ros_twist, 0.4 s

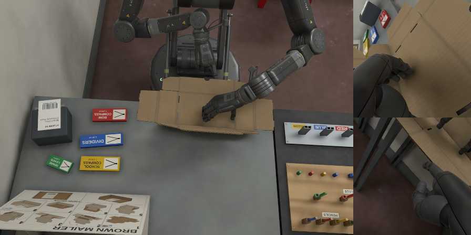R 284 17 699, 7 2 -100, 96 28 7, 0, tips 26 83 88, 27 143 97, 6 40 64, -9 38 59, -21 37 54. L 522 59 766, 25 -5 -97, 6 100 -4, 86, tips 14 4 124, 20 -97 126, 4 -96 126, -12 -98 122, -28 -97 106. Base. Camera 1062 -107 1920, -41 1 -91, -4 100 3

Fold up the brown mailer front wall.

right_twist: {linear: {x: -0.001, y: -0.002, z: 0.077}, angular: {x: -0.01, y: 0.06, z: 0.00}}
right_gripper: {position: 0.000}
right_thumb: {thumb_x: 0.000, thumb_y: 0.000, thumb_z: 0.000}
right_index: {index_x: 0.000, index_y: 0.000, index_z: 0.000}
right_middle: {middle_x: 0.000, middle_y: 0.000, middle_z: 0.000}
right_ring: {ring_x: 0.000, ring_y: 0.000, ring_z: 0.000}
right_little: {little_x: 0.000, little_y: 0.000, little_z: 0.000}
left_twist: {linear: {x: 0.000, y: 0.000, z: 0.000}, angular: {x: 0.00, y: 0.00, z: 0.00}}
left_gripper: {position: 0.071}
left_thumb: {thumb_x: 0.000, thumb_y: -0.009, thumb_z: 0.003}
left_index: {index_x: -0.001, index_y: 0.004, index_z: -0.001}
left_middle: {middle_x: 0.000, middle_y: 0.000, middle_z: 0.000}
left_ring: {ring_x: 0.000, ring_y: 0.000, ring_z: 0.000}
left_little: {little_x: 0.000, little_y: 0.000, little_z: 0.000}
cmd_vel: {linear: {x: 0.000, y: 0.000}, angular: {z: 0.000}}
